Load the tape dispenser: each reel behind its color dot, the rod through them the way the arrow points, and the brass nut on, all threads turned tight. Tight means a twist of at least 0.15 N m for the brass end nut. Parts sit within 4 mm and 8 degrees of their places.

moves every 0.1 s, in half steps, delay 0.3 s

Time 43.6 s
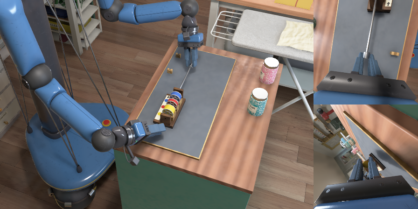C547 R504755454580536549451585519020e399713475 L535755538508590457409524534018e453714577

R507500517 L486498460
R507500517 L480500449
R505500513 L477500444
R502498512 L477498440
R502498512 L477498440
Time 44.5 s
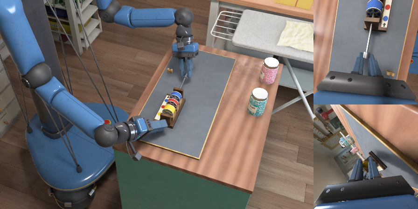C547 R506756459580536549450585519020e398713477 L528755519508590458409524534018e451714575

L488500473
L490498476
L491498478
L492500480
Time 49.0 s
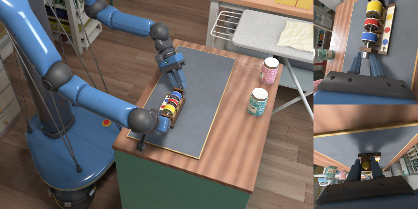C547 R506757462541574553410526534031e410710472 L523756504526579445418549530028e443714578

R507496496465512435500 L493500504522502581500
R503496496474510450500 L493498504519500571500
R501498497484508465481 L495498503516498555482
L496498502510500527500
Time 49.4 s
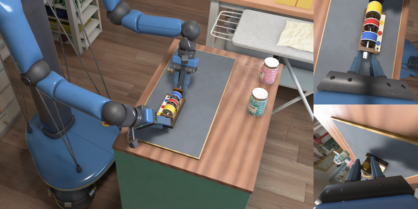C547 R508756461576557531436573524031e394714482 L522757505478588458406493535028e464710567

R500500500502502504500 L500500500500500496500
R498500501507500521500 L502504499488500464500
R497502504514498540500 L504504498478500441500
R497506504523498560500 L505504497472500426500
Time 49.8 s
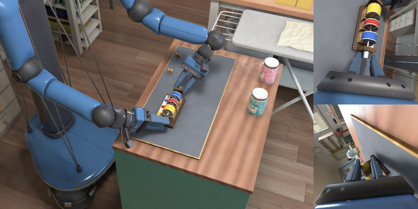C547 R508756461590539519458589516031e387714486 L521757505445577468417454531027e481702560

R495506503528500574500 L509502495470500417500
R492508502530500583500 L509500495468502413500
R492506502532500587500 L509498495469502412500
R490504503530500582500 L507496496472502422500
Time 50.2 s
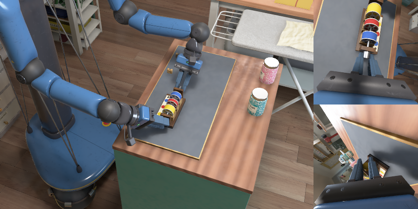C547 R508757461576560525435572524020e393714483 L522757505477586455406493535018e464710567

R490502503527500572500 L505496497476504433500
R492500502524500567500 L505494497480502440500
R494498501521500557500 L504494498484502448500
R495498503516500548511 L502494499486502456510
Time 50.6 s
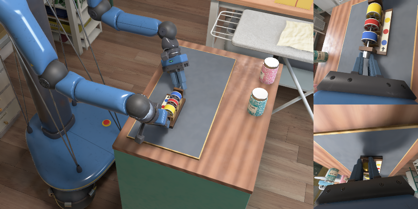C547 R506758461524586545407507535020e423704469 L524757504533568434426562527018e433714583

R496498502510500531500 L501496502491500471500
R498498501
R499500498496500488500 L499500498505502509500
R502500499489500470500 L497502499510502527500
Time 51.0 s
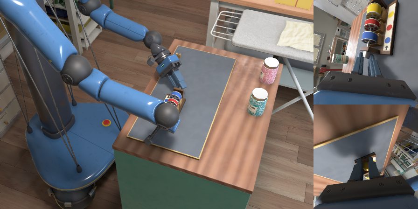C547 R505758462492582557411468534020e439692462 L525756504552544427451586518018e427713587

R504502498484500457500 L496502502516500539500
R506502499480500445500 L496504502520500551500
R506502499478500437500 L496506502521500557500
R508500498474500430500 L496506502525500564500
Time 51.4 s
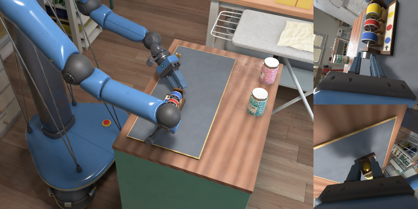C547 R505758462500585553409478535031e431699465 L524756503547551428445581521028e430714586

R510498497471500420500 L493506504528500575500
R510494497470500417500 L491504505532500582500
R508494498470500417500 L490502503532502587500
R508494498472500422500 L490498503532502587500
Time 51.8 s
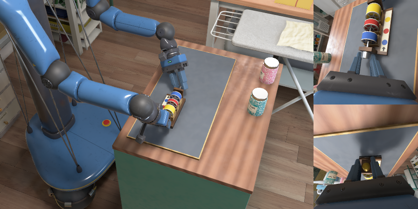C547 R507758461543582537411531533031e406711476 L523757504518578440416543531028e446714576

R505494497478502437500 L492496502529502577500
R503496496483502455481 L494494501525500564482
R501500497491502475500 L496494502513500538500
R497502499500500496500 L498498501501500506500
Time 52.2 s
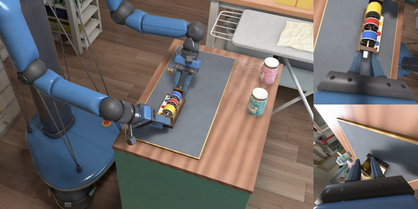C547 R508756461583551522445581520031e388714485 L522758505464584461409477534028e474706562

R498500501506500515500 L500502500490500473500
R499500503511500533500 L504502498481500447500
R497504504519498553500 L505502497474500430500
R494508501527498572500 L507502496469500419500
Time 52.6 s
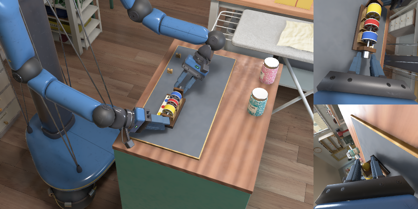C547 R508756460589540520456588517031e387714486 L521757505448579466415457532028e478704561

R491508500530500583500 L509500495467502416500
R491506500531502588500 L509498495469502415500
R491506500530500583500 L508496498471502420500
R491504500528500574500 L505496497477502431500
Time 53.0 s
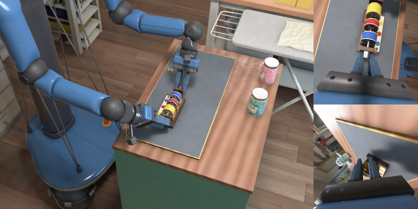C547 R508757461564570530424558529020e402712479 L523757504495586448407515534019e451714574

R490502498525502568500 L505496497479504439500
R490500498520500560500 L504496498481504447500
R493500499515500551500 L502496499484502457500
R493498499513500538510 L502496499489502467510
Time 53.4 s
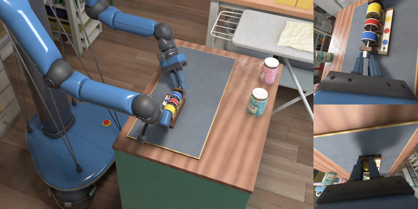C547 R506758462516586548406498535020e427701467 L524756504539563432432569525018e431714585

L500498500
R498500496496500497500 L500500500501500502500
R500500496490500476500 L498502501508500520500
R502502499486500460500 L497504499514502535500
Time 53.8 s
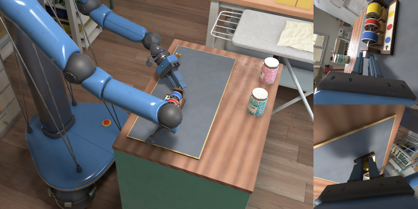C547 R505757462490581558412465533020e441690461 L525756504553542427454587517018e427713588

R504504500481500447500 L498506501518502547500
R506502499477500440500 L496506502522500554500
R508500498476500433500 L495504503523500560500
R511498499473498424500 L493506504528500574500
